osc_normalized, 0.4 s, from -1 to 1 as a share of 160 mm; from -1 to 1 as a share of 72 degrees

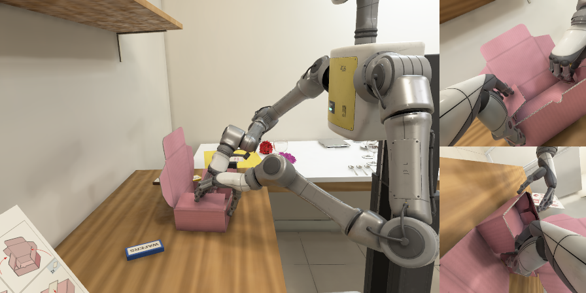R 568 -90 37, 48 -7 -87, 16 99 1, 0, tips 17 41 133, 24 54 134, 6 54 134, -12 55 130. L 539 122 82, 40 -24 -88, -86 23 -45, 91, tips 10 -2 135, 25 -107 137, 7 -112 135, -11 -107 132. Base. Camera 525 1009 489, 0 -97 -25, -100 2 -5

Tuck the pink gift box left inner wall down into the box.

[-0.003, -0.001, 0.002, 0.000, 0.000, 0.000, 0.99, 0.000, 0.000, 0.000, -0.002, -0.005, -0.007, 0.000, 0.000, 0.000, 0.000, 0.000, 0.000, -0.012, 0.027, 0.049, -0.013, -0.051, 0.049, -0.77, 0.000, 0.022, -0.007, -0.001, -0.014, -0.008, 0.000, 0.000, 0.000, 0.001, 0.013, -0.001, 0.000, 0.000, 0.000]
